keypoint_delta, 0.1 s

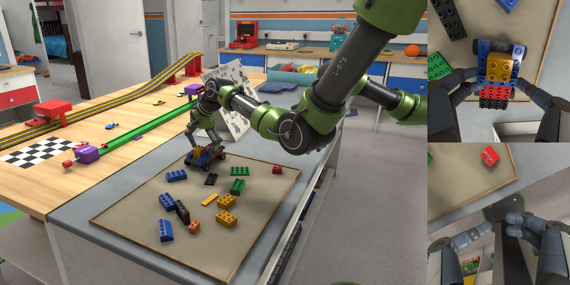R 277 414 828, 0 100 0, 77 0 64, 21, tips 0 -19 130, 12 18 131, -12 18 131. L -49 475 986, -1 100 0, -83 -1 56, 53, tips 0 35 136, 12 -39 139, -12 -30 138. Base. Camera 533, -1 41 91, 100 3 0

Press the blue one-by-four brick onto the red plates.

R500500500497500497504500503t500500500i500501501m500500500 L500497500496500502504500497t500501502i500499502m500499502 B500500500
